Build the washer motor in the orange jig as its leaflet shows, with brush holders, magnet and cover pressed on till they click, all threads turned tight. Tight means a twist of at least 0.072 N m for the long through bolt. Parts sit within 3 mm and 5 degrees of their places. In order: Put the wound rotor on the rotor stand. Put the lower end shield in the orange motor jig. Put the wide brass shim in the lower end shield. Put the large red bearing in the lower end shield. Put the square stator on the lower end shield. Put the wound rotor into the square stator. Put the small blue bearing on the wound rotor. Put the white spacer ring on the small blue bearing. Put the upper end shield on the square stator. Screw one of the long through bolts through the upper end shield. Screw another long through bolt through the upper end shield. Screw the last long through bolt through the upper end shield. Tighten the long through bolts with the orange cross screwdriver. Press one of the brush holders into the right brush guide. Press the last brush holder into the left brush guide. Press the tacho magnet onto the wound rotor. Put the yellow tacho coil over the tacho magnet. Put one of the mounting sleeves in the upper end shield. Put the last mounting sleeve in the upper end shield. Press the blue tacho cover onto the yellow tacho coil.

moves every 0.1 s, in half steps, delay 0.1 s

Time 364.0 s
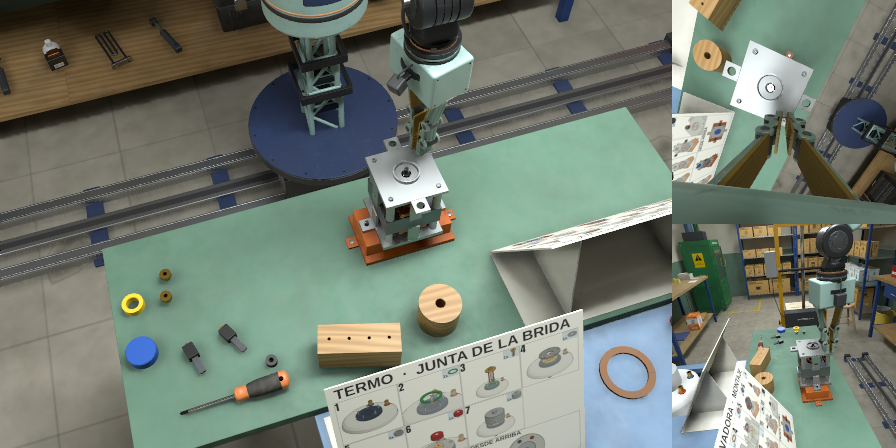C557 R538767469500600500453500588008e516590540

R500500500500586500500
R500500500500586500500
R500500500500586500500
R500500500500586500500
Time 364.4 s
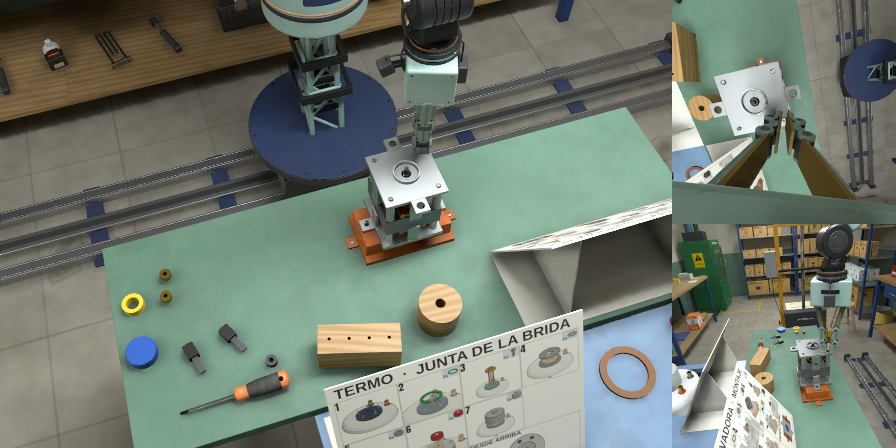C557 R538767469500600500513500599008e516590540

R500500500500586500500
R500500500500586500500
R500500500500586500500
R500500500500586500500
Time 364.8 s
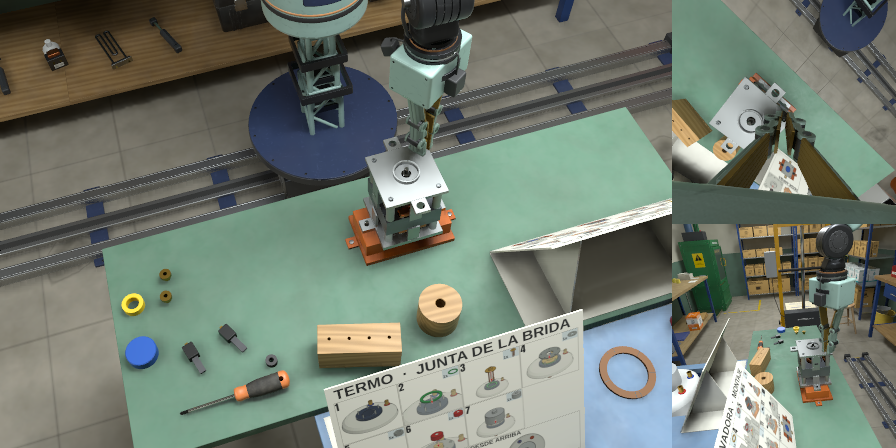C557 R538767469500600500568500573008e516590540

R500500500500586500500
R500500500500584500500
R500500500500586500500
R500500500500586500500
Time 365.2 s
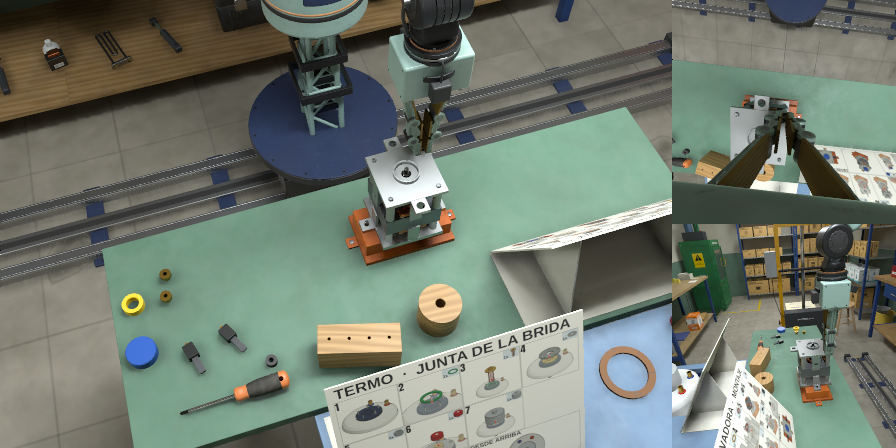C557 R538767469500600500598500520008e516590540

R500500500500586500500
R500500500500586500500
R500500500500586500500
R500500500500586500500
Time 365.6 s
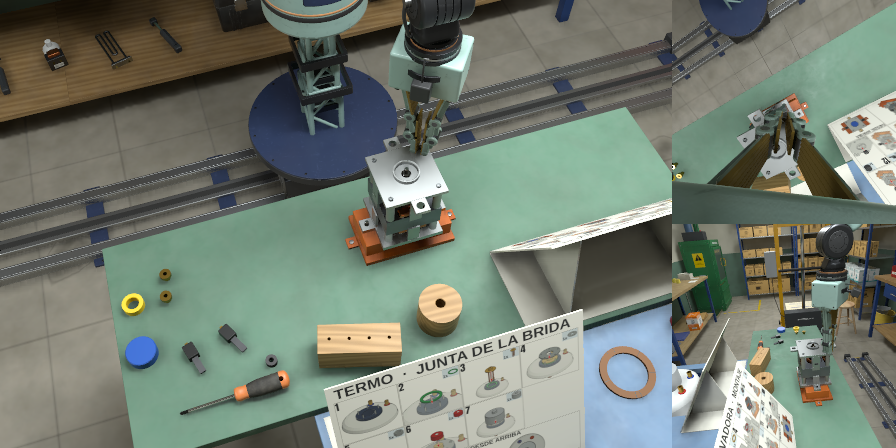C557 R538767469500600500591500459008e517590540

R500500500500586500500
R500500500500586498500
R500500500498586498500
R500500500500586500500
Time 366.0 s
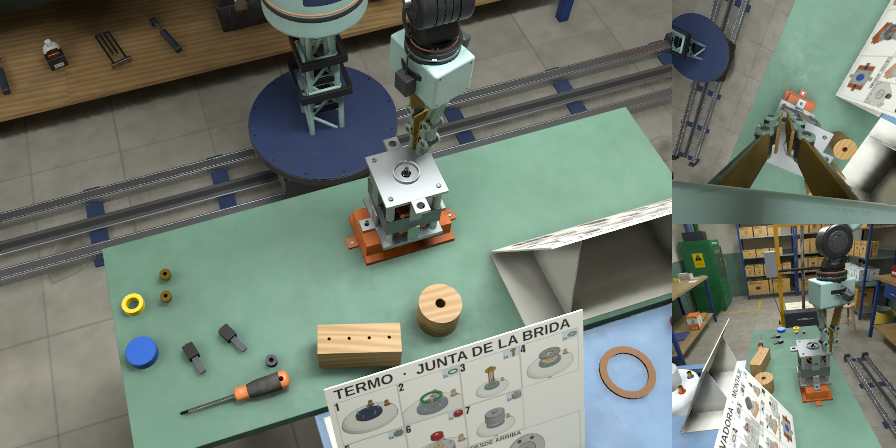C557 R538767469500600500551500414008e516590540

R500500500500586502500
R500500500502586500500
R500500500500586498500
R500500500500586498500
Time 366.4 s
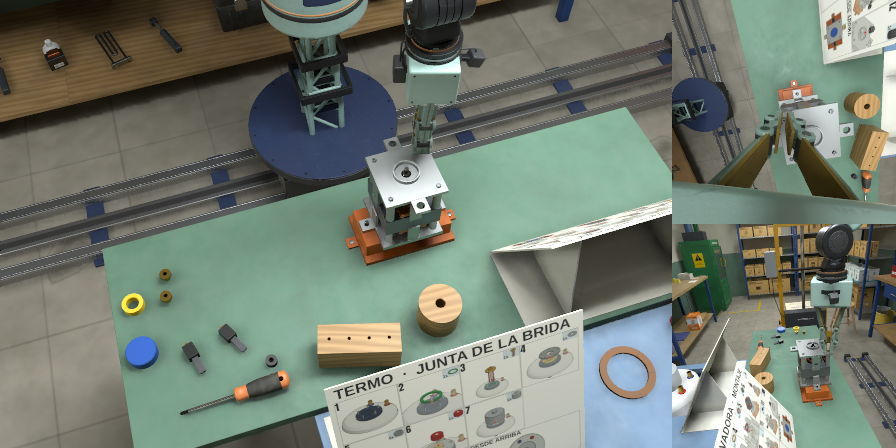C557 R538767469499600500491500400008e517590540

R500500500500586500500
R500500500500586502500
R500500500500584500500
R500500500500578500500
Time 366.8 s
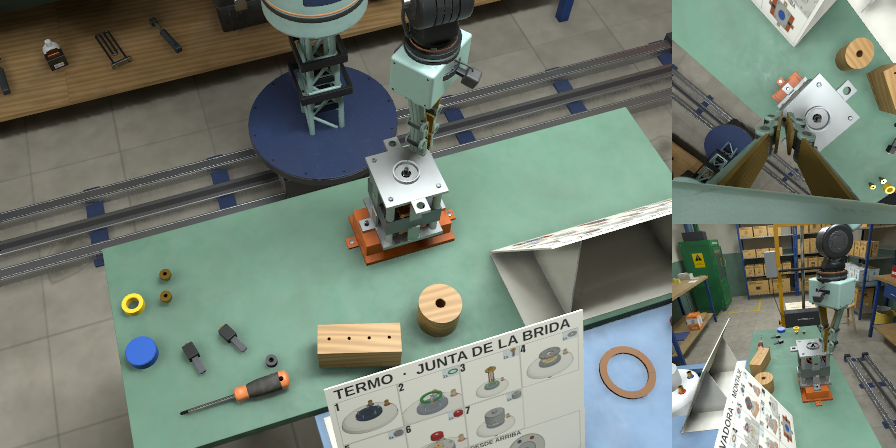C557 R538767469500600500435500424008e517590540

R500500500500548500500
R500500500500518500500
hold
hold
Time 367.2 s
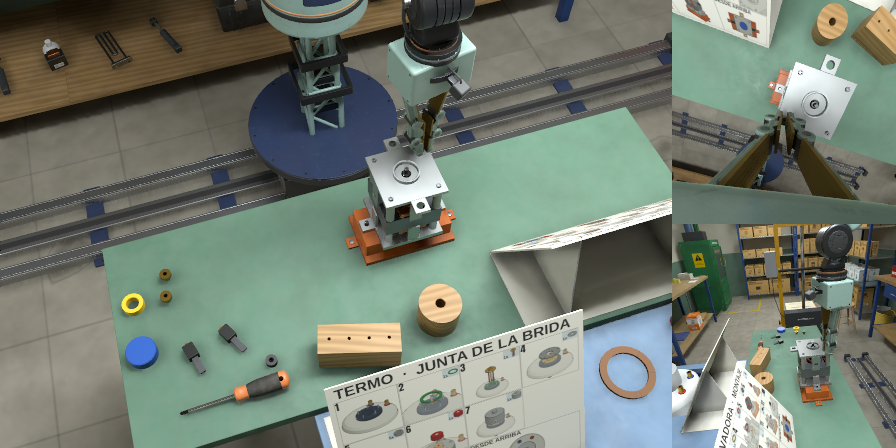C557 R538767469500600500412500453008e516590540

R500500500500500502510
R500500500500500502507
hold
hold
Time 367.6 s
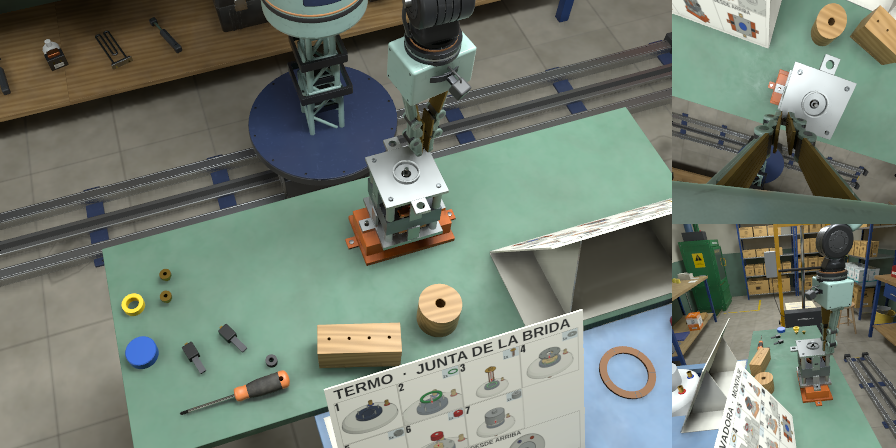C557 R538767469499600500412500453015e517590540

R500502500500492500500
R500502500500462500500
R500502500500430500500
R500502500500414500500
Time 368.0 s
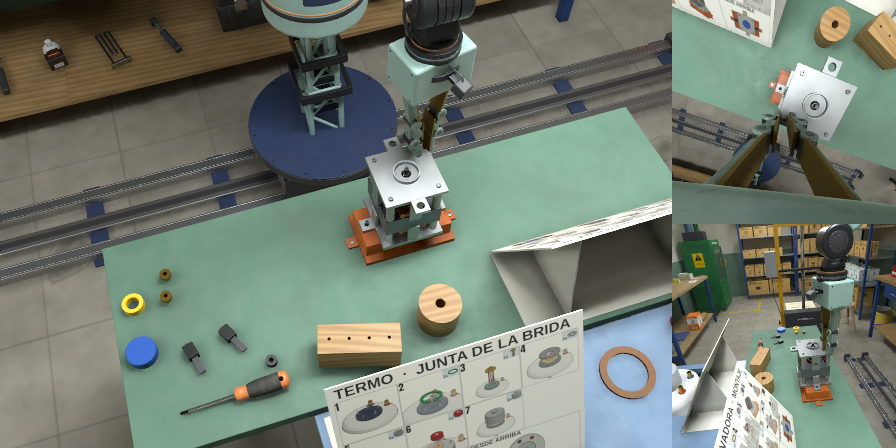C557 R538767469500600500417500444015e517590540

R500502500500414500500
R500502500500414500500
R500502500500414500500
R500502500500414500500
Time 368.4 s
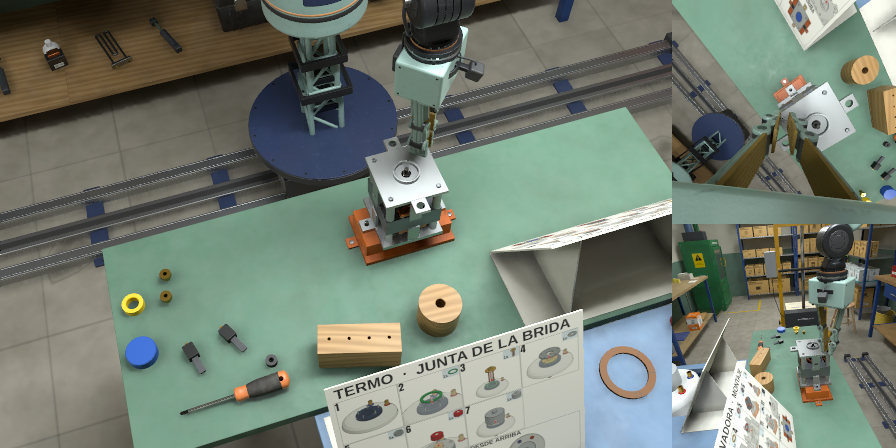C557 R539767469500600500465500407015e517590540

R498502500500414500500
R498502500500414500500
R500502500500414500500
R500500500500414500500
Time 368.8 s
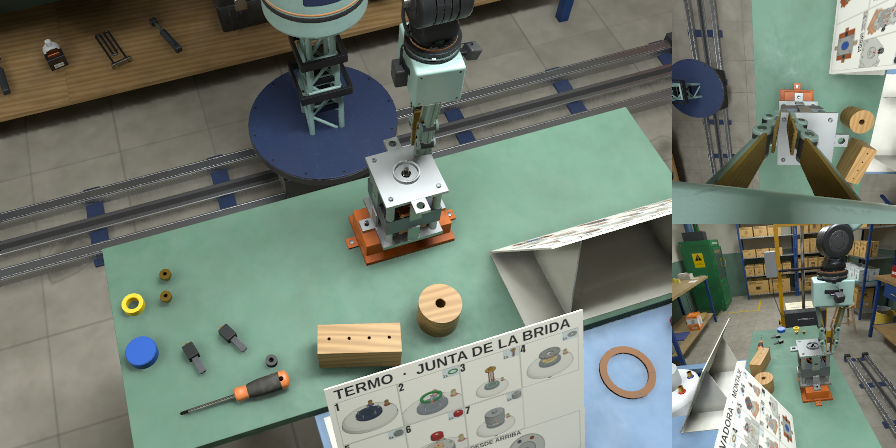C557 R538767469500600500526500403015e516590540

R500502498500414500500
R500502498500414500500
R500502498500414500500
R500502500500414500500
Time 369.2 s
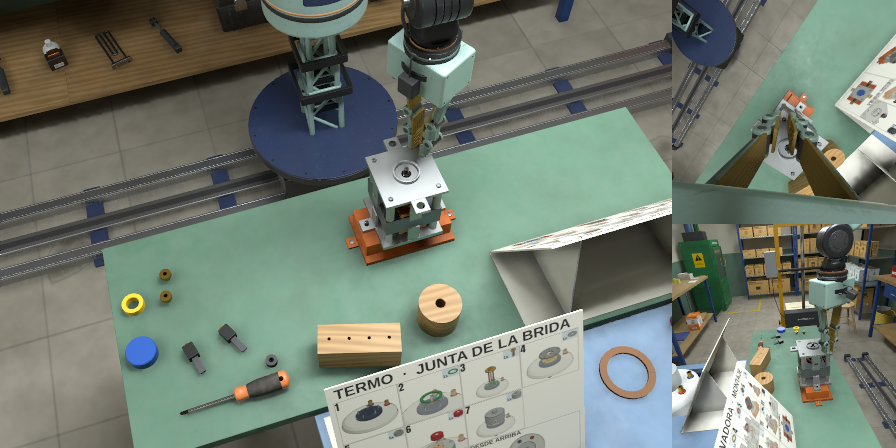C557 R538767469500600500577500436015e516590540

R500502500500414500500
R500502500500416500500
R500502498500414500500
R500502500500414500500
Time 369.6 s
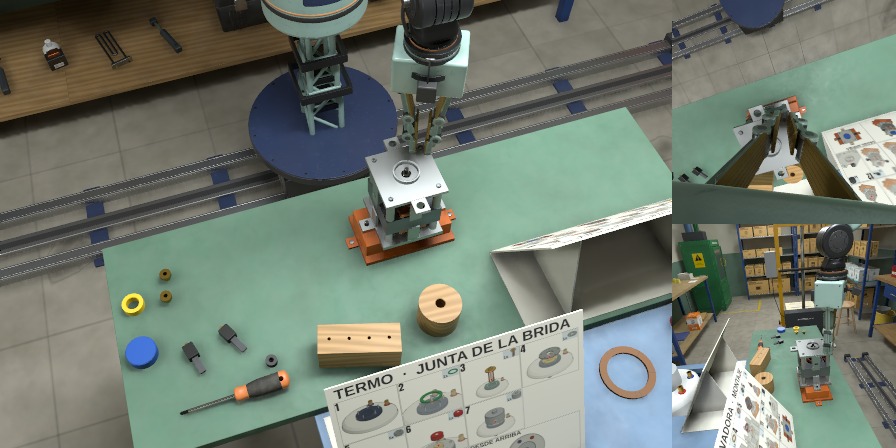C557 R538767469500600500600500501015e516590540

R502502500500414500500
R502502500500414500500
R500502500500414500500
R498502500500414500500
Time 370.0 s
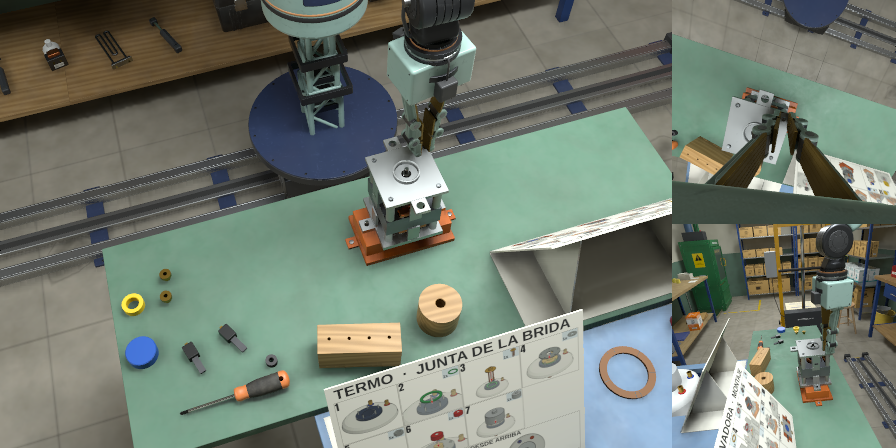C557 R539767469500600500585500552015e517590540

R500502500500414500500
R502502500500414500500
R500502500500414500500
R500502500500414500500
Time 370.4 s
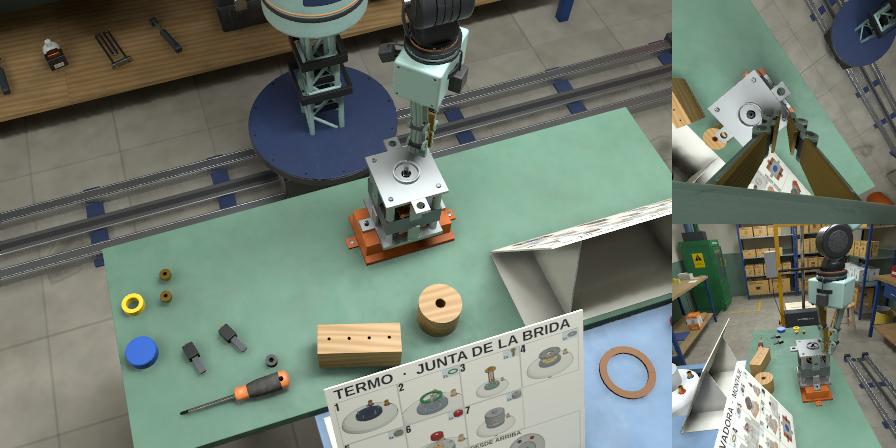C557 R538767469500600500539500592015e516590540

R500502500500414500500
R500502500500414500500
R500502500500414500500
R502502500500414500500
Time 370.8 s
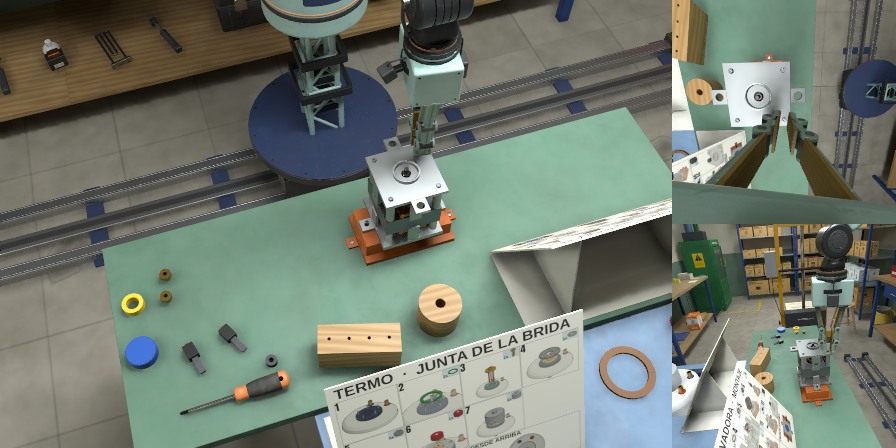C557 R538767469500600500478500598015e516590540

R502502502500414500500
R500502502500414500500
R500502500500414500500
R500502500500414500500
